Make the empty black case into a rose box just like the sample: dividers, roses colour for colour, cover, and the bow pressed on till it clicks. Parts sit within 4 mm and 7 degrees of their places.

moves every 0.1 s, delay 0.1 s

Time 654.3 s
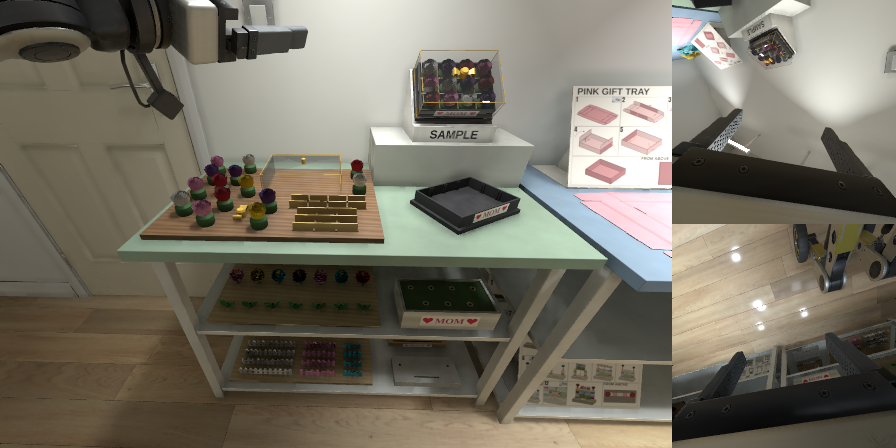C533 R594569262500600500401500510110e627546207 L481489351566492575432452555110e386507271 E506533

L522483461533523514500
L521488457537521518500
L519495454541521520500
L516503455544520522500
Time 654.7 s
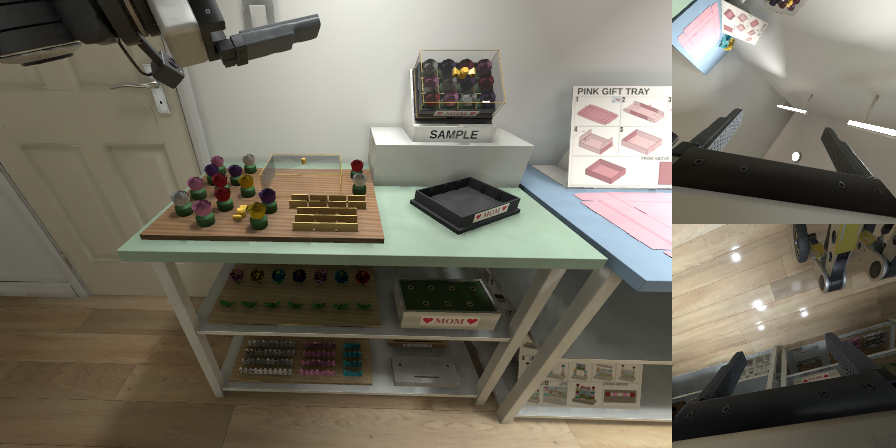C533 R594569262500600500401500510110e627546207 L490483333590481540465414536110e384510270 E506533

L512509458545519523500
L507517461545519523500
L501523466543519522500
L495528473541519522500
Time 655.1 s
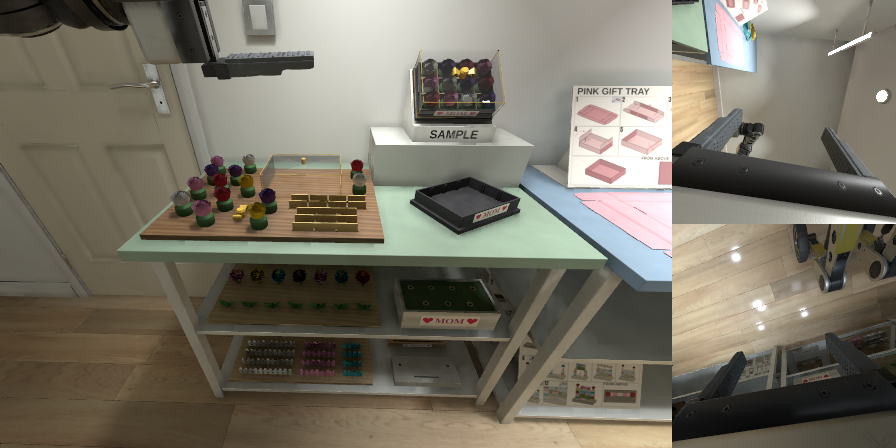C533 R594569262500600500401500510110e627546207 L495488315600500504501403475110e385510271 E506533

L490532479539519522500
L485533485536518521500
L480533491533518521500e503500505
L476531496529518521500e503500505
